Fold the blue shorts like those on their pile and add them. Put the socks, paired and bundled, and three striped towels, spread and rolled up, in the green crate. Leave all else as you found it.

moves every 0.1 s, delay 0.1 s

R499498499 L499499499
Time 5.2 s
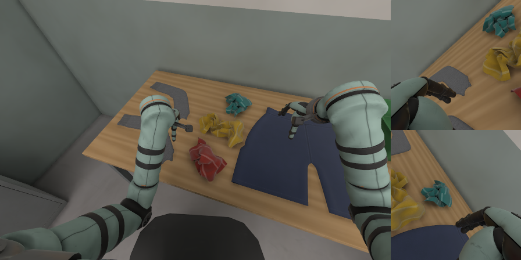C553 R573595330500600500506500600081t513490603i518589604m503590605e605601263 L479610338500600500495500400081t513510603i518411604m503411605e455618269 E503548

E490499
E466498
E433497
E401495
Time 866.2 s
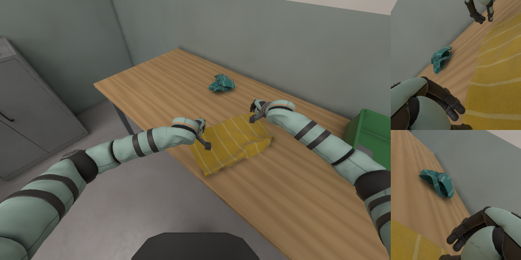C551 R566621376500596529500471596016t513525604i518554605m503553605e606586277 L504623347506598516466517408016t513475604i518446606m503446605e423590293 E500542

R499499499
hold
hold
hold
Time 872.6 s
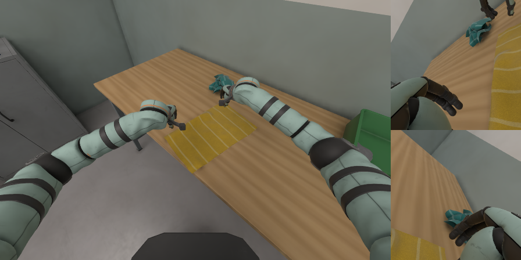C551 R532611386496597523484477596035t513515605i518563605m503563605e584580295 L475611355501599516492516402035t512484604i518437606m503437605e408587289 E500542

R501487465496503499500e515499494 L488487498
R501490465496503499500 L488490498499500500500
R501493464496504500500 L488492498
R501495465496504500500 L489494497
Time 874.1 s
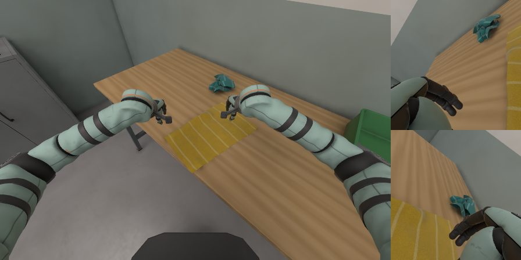C551 R533605358499599514494486599035t513515605i518563605m503563605e596582288 L466605354501599514493514401035t512484604i518437606m503437605e401583288 E500542

hold
B501504495
B503511485
L499499499 B506519475
B508527465
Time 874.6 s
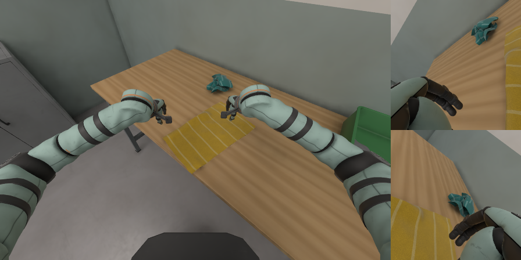C551 R533605358498599514494486599035t513515605i518563605m503563605e595582289 L465605354501599514493514401035t512484604i518437606m503437605e400583287 E500542

B510534456
B513541448
B515546440
B517550434
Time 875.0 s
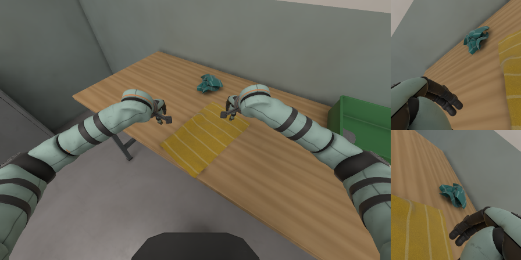C551 R533605359499599514494486599035t513515605i518563605m503563605e596582290 L466605354501599514493514401035t512484604i518437606m503437605e401583285 E500542

R500499500 B518554429
B519557425
L499499499 B520560422
B521560422
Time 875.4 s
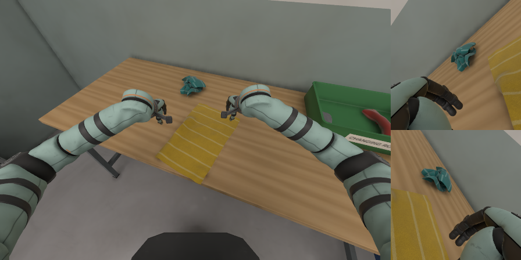C551 R533605359499599514494486599035t513515605i518563605m503563605e597582291 L466605354501599514493514401035t512484604i518437606m503437605e402583284 E500542

B521559422
B520558424
B518556427
B517551433
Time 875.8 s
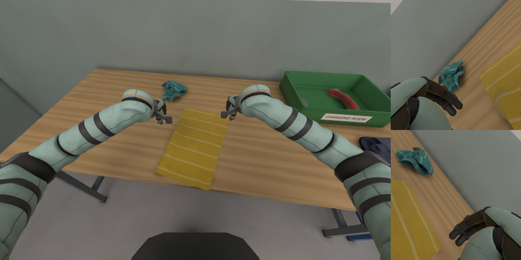C551 R534605358499599514494486599035t513515605i518563605m503563605e597582290 L466605354501599514493514401035t512484604i518437606m503437605e402583284 E500542

B516547438
B514542445
B511536453
B509529463
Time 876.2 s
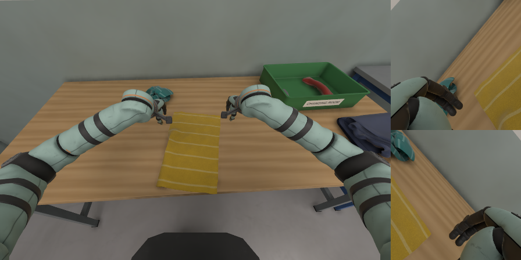C551 R534605358499599514494486599035t513515605i518563605m503563605e597582289 L466605354501599514493514401035t512484604i518437606m503437605e402583285 E500542

B506522472
B504514482
B502506492
hold
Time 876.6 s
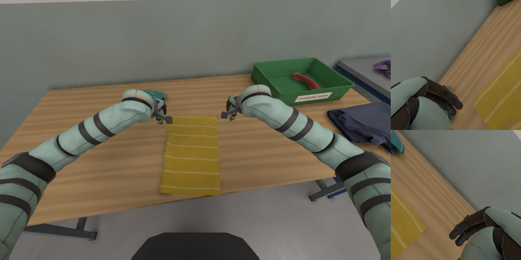C551 R534605358499599514494486599035t513515605i518563605m503563605e597582288 L466605353501599514493514401035t512484604i518437606m503437605e402583287 E500542

hold
hold
hold
hold
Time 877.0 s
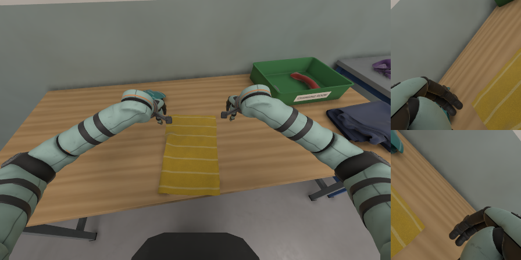C551 R533605358499599514494486599035t513515605i518563605m503563605e596582288 L466605354501599514493514401035t512484604i518437606m503437605e400583288 E500542

hold
hold
R496501502 L501500505
R491503506499501500500 L500503511499500500500
